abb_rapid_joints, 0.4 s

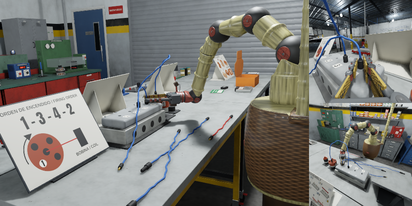R joints 29 54 33 67 107 83 23, 782 -109 150, 73 69 1, 69 -73 1, 18. Torso joints 339. Base. Camera -94 1177 480, 53 -82 -22, -84 -54 -4
MoveAbsJ [28.7,54.2,33.3,67.4,106.6,83.2,23.2], vmax, fine, tool0;
g_MoveTo 17.9;
Set_torso [338.9];
Set_base [0.0,0.0,0.0];

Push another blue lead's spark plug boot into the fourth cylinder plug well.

MoveAbsJ [29.2,54.1,33.4,67.6,105.9,83.4,23.5], vmax, fine, tool0;
g_MoveTo 29.4;
Set_base [-0.1,-0.1,0.0];
